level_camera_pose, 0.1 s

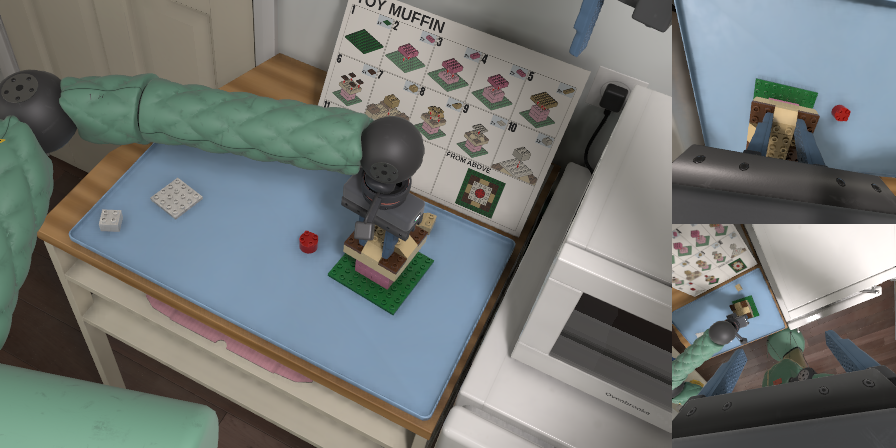R 315 498 579, 0 100 0, 79 0 -62, 110. L 110 967 702, 0 100 0, -82 0 57, 31. Camera 1079, 4 79 61, 100 -5 0
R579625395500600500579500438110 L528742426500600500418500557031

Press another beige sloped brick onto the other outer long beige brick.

L528742426500600500418500557046
